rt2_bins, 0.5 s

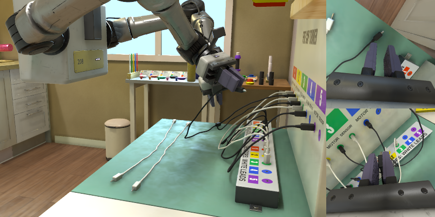R 597 -164 213, 74 -46 -49, -58 -80 -13, 11. L 517 144 102, 9 39 -92, 91 34 24, 17. Base. Camera 628 -980 323, -26 94 -22, 96 27 1

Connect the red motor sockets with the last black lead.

0 128 128 128 128 128 128 255 127 135 113 181 150 86 174 128 128 128
